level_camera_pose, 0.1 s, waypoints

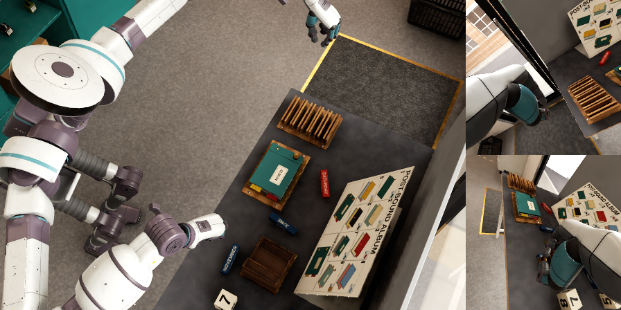R -92 1385 490, -1 100 1, 91 1 42, 4, tips 24 40 134, 27 72 136, 9 56 79. L 269 1248 1128, -1 100 -1, -87 0 49, 2, tips 21 -41 153, 24 -74 155, 9 -54 92. Base. Camera 2372, -1 87 49, 100 1 0
R477846373499600501591501542004t500500500i500500500m500500500 L567812532499600499413500549002t500500500i500500500m500500500 B500500500

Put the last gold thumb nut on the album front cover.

R489844388499600500591501542000t501506497i501494498 L567812532499600499413499549003t500501501
